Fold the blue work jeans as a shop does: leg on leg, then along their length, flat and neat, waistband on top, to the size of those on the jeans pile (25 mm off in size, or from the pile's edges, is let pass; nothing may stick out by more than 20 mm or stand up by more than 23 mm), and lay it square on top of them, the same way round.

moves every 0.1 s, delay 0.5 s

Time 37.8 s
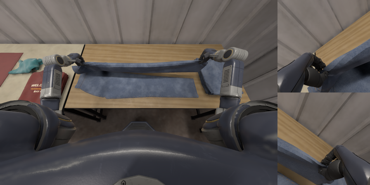C566 R612631367500599514505486599001t515535625i520551626m505551626r487547622l473549609e601609262 L392642370500599515504515401000t518454620i522438626m503443626r487448622l472446610e398609260 E500566

R502504496504500499500 L499502494503501500500
R502508493505500500500 L498504491504502500500
R502510491505500500500 L497505490505502500500
R502512490506500499500 L498507489506503500500
R503513489507500499500 L498507488506503500500
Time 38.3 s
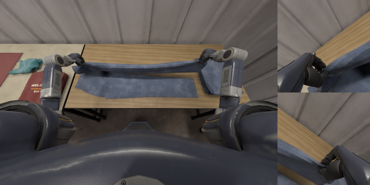C566 R611631367500599514505486599001t515535625i520551626m505551626r487547622l473549609e601610261 L392642370500599515504515401000t518454620i522438626m503443626r487448622l472446610e399610259 E500566

R503513488507500499500 L498508488507503500500
R503513488507500499500 L498508489507503500500
R502513488507499499500 L498508489506503500500
R502513488507499499500 L497508489506503500500
R503513488507500499500 L498508489507502500500
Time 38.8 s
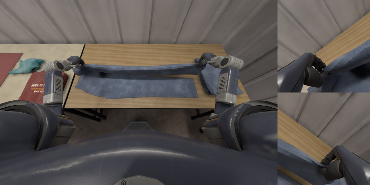C566 R612637364500597523505477597001t515535625i520551626m505551626r487547622l473549609e593617253 L392645366501597524499524403000t519454620i522438626m503443626r487448622l472446610e403615252 E500566

R503513488507500499500 L498508489507502500500
R503513488507500499500 L498509489506503500500
R503513488507500499500 L498509490506503499500e508504492
R503513487507500500500 L498509490507503499500e508504493
R503513487507500500500 L498509490507503499500
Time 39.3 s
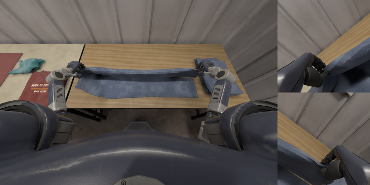C566 R612645358501593536504464593001t515535625i520551626m505551626r487547622l473549609e582624245 L391650361503593536493536407000t519453620i522438626m503443626r487448622l472446610e410620245 E500566

R503513486507500499500 L498509490506503499500
R503513486506500499500 L498509490506503499500
R503512486506500499500 L498509490506502499500
R503512486506500500500e481503503 L498509491506502499500
R503513486506500500500e482502504 L499510491506503499500
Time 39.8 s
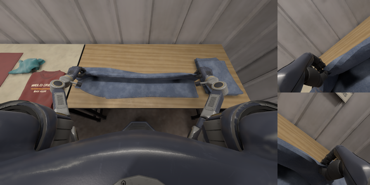C566 R612652352501588547503453588001t515535625i520551626m505551626r487547622l473549609e571628241 L391655357506588547489547413000t519453620i522438626m503443626r487448622l472446610e417623241 E500566

R502513486506499499500 L499510491506503499500
R502512485506499499500 L499509491506503498500
R502512485506500500500 L499509492506503498500
R502511487506500500500 L499509493506502499500
R503510489505500500500 L499507493505502499500
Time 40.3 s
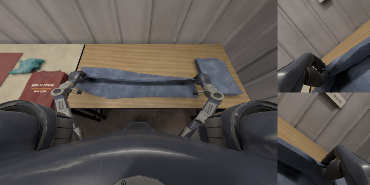C566 R612660345501581558502442581001t515535625i520551626m505551626r487547622l473549609e559629241 L391661352511581557484558420000t519453620i522438626m503443626r487448622l472446610e422625240 E500566

R503508490503500500500 L500505494503502499500i498522491
R502504493502500500500 L500503496502501499500
R502502496
L500500499
hold
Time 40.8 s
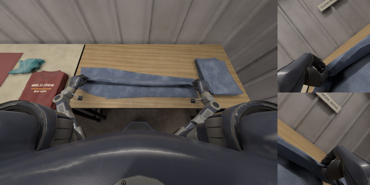C566 R612666339500574567500433574001t515535625i520551626m505551626r487547622l473549609e555630241 L391666349516575565482567428000t519453620i522438626m503443626r487448622l472446610e423626242 E500566

hold
hold
R501500499 L500500498
R499501500 L501500498
R498501501 L501501498501500500500
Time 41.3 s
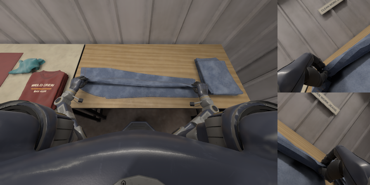C566 R612667337500573568500432573001t515535625i520551626m505551626r487547622l473549609e554630241 L391667348517573566482568429000t519453620i521438626m503443626r487448622l472446610e423625242 E500566

R497501501 L501501498
hold
Ri499479490
hold
hold
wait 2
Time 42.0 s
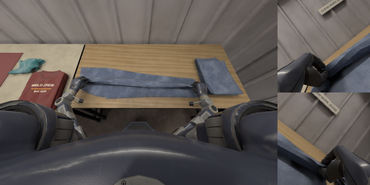C566 R610667338500573568500432573001t515535625i520551626m505551626r487547622l473549609e553630241 L392668348517573566482568429000t519453620i521438626m503443626r487448622l472446610e423626242 E500566

hold
R501500499
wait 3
Rt503530486i499483492m499492495r500503501l499503501 Lt500485493i500519493m501507496r500498500l500498500
Rt501510495i500500499m499507499r499514502l497514502 Lt498504500i500504497m501495499r500491501l499490501
Rt500486500i501521501m499522500r499526502l498527501 Lt496526504i500488499m501482500r500480501l499477501
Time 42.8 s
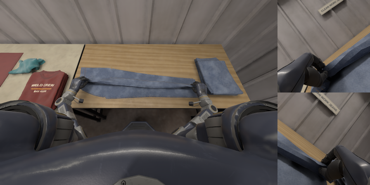C566 R611668338500573568500432573001t515536625i521552626m505551626r487547622l473549609e554630241 L392668348517573566482568429000t519453620i521438626m503443626r487448622l472446610e423626242 E500566

Rt500476501i501524500m501525500r500526500l500525500 L501499499t496533504i499483499m500485499r500477500l500475499
Rt499473501i500521499m500519499r501515499 Lt498529503i500482500m500483500r501485499
Rt500487500i500512498m500510499r501508498l502509498 Lt499513501i500491500m500491500r500490499l501492499
Ri500505499r500505499 Lt500504500i500497500
Rt500501500m500501500r500504499
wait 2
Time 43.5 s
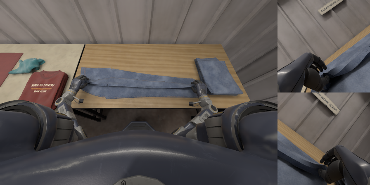C566 R611668338500573568500432573038t515520625i521573627m504574626r487574623l471576611e554630241 L392667348517573566482569429038t515479624i521425625m504427625r487426622l472422610e423626242 E500566

hold
R499499498
L500499498
hold
L500499499500501500500
R500499499 L501499499
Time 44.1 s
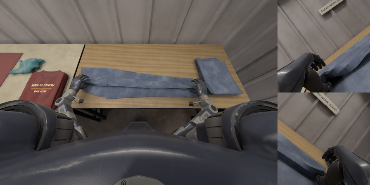C566 R611668338500573568500432573052t515513624i521580625m504580625r487581622l472582609e554630241 L392667348517573566482568429052t515487624i521419625m504420625r487420622l472417610e423626242 E500566

R499499498
L501499498
hold
R500499499501501500500 L500499498
hold
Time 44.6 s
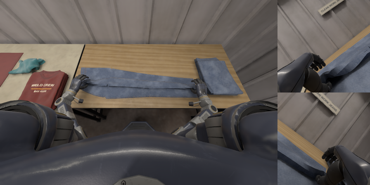C566 R610667338500573568500432573052t515513624i521580625m504580625r487581622l472582609e553630241 L392667347518573566481568430052t515487624i521419625m504420625r487419622l472417610e423626242 E500566

R500499498500500500500
R500499498 L501499499
L501498499
hold
R500499499 L500499498
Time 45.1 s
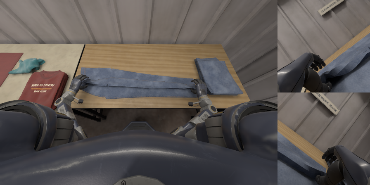C566 R610667337501573569501431573052t515513624i521580625m504580625r487581622l472582609e552630241 L392667347518573566481568430052t515487624i521419625m504420625r487419622l472417610e423626242 E500566

hold
hold
hold
hold
hold
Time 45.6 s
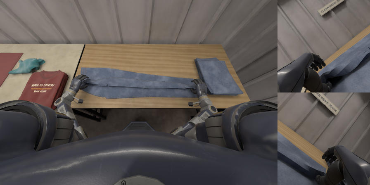C566 R610667337501573568501432573052t515513624i521580625m504580625r487581622l472582609e552630241 L392667347518573566481568430052t515487624i521419625m504420625r487419622l472417610e424626241 E500566

L501499499
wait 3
R501498492t500492500i500508500m500508500r500508500l500508500 L498497494499500500500t500508500i500492500m500492500r500492500l500493499
R501494484t500484500i500516500m500517500r500516500l500515497 L497494487t500516500i500484500m500484500r500484500l500486497
R499487480499500501500t500479499i500522499m500522500r500519500l500518493 L498487481499499500500t500519500i500478499m500478500r500477500l500482493e517505494
R497480479497499501500t500482499i500517499m500518500r500518500l501510495 L500480478497500501500t500517499i500483499m500483500r500485500l500487494e524506497
R495476486494495499500l500507496 L503475481494502502500t500511499m500490500r500492499e520505501
R493475495492492499500 L507474486491505502500t500505499r500496499l500497499e511503504
R492477499491491499500 L509477491490507502500e502501505
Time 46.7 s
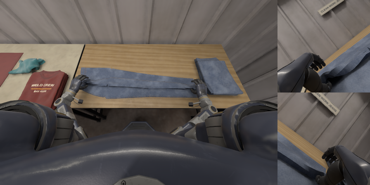C566 R610666335501573568501432573061t515509625i521585625m504585625r487586622l472589609e549630242 L391666345518574565481568429062t515491624i521414625m504415625r487415622l472412609e425626240 E500566

R492481499491491499500l499504498 L509481494491507502500e496499504
R491483499491490498500 L509483495492508503500e494499504
R491485499491489498500 L509484496492508503500e492498505
R490486499492489499500 L510486498493508503500
R489487499493489499500 L511487499493509503500
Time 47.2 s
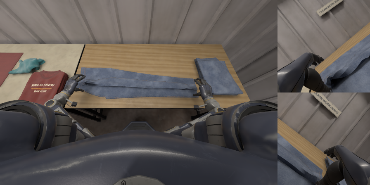C566 R606654328496581559493441580096t515488623i521604625m504607626r487607622l473601604e547630243 L394654335518582555475558422096t515512623i521396625m504394626r487393621l472396602e434628241 E500566

R489490499493489499500e518500503 L512489499494509503500
R488491499493488499500 L512491500495509503500
R486492500494488499500 L514493501496510504500
R485494500495488498500 L515494502496510504500
R482495500496488497500 L517495502496510503500
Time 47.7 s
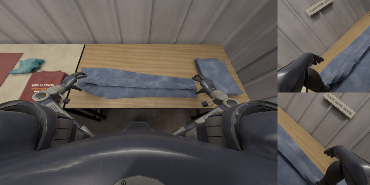C566 R601647327489589545476454585096t515488623i521604625m504607626r487607622l472604602e557630241 L399647333520589540461545420096t515512623i521396625m504394626r487393621l473397603e429627243 E500566

R480495501496488497500 L518495502497510504500
R479496502496488497500 L520495502497511504500
R479496503497487497500 L520496502497511504500
R478496503497487497500 L521496502498511504500
R477497503497488497500 L521496502498510503500e489495504
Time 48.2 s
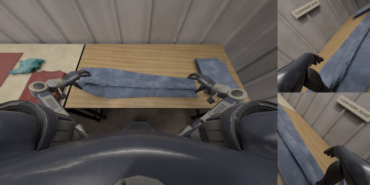C566 R593643327483594530455465582096t515488623i521604625m504607626r487607622l472604602e565629243 L406643333520594528444534425096t515512623i521396625m504394626r487393621l473397603e422625245 E500566

R477497503498488496500 L521497502498510503500e487494504
R476497502498487496500 L522497502498511504500
R476497503498487497500 L523497503498511504500
R477498504498488497500 L522498503498511504500
R476498503498488496500 L522498502498511504500
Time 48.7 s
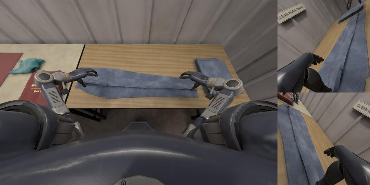C566 R580641328484597518433475570096t515488623i521604625m504607626r487607622l472604602e570628245 L418641335517597518425524438096t515512623i521396625m504394626r487393621l473397603e417623247 E500566

R476498503498487496500 L522498502498510503500
R476498503498487496500 L523498503498511503500
R475498503498488497500e513493512 L523498503498511504500
R475498503499488497500 L523498503498511504500
R476499503499488497500 L523499503498511504500
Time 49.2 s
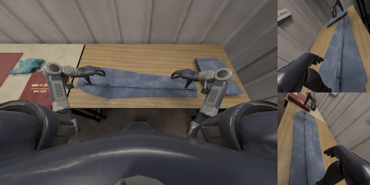C566 R567640330488599511416484552096t515488623i521604625m504607626r487607622l472604602e576626249 L431640336512599510412515455096t515512623i521396625m504394626r487393621l473397603e413621253 E500566

R475499503498487496500 L523499503498511503500
R475499504498487496500 L522498503498510503500
R477499503498489497500 L521499502499510503500
R480499502499491498500 L519499502499509503500
R485499501499492498500 L514499501499507502500
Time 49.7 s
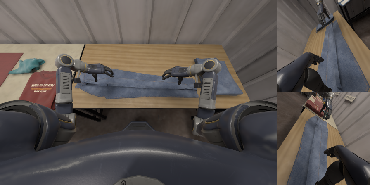C566 R554639332493600505406491532096t515488623i521604625m504607626r487607622l472604602e582623257 L442639338507600504404507472096t515512623i521396625m504394626r487393621l473397603e409617262 E500566

R489499500499494499500 L510499500499505501500
R494499500 L505499500500502501500
hold
R500499499501500500500
hold
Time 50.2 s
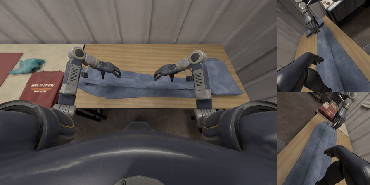C566 R542639334499600500401499512096t515488623i521604625m504607626r487607622l472604602e585619267 L453639340501600500400501490096t515512623i521396625m504394626r487393621l473397603e409613271 E500566

R501500499 L501500499
R501503503501500500500 L501502503501501500500
R501506507502499500500 L500505508502502500500e497496506
R502509512503499500500 L500509514503503499500
R502511517504499500500 L501512518504504499500
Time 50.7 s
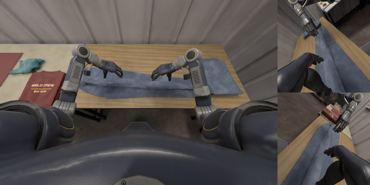C566 R540639334499600500400499508096t515488623i521604625m504607626r487607622l472604602e585618269 L455639340499600500400499493096t515512623i521396625m504394626r487393621l473397603e409613273 E500566

R502514520505498500500 L502515521505504499500
R503517520506498500500 L501517523506504499500
R503518520506498500500 L501517523506504499500
R503518520506498500500 L501518522506504499500
R503520518505499500500 L501521520504503500500
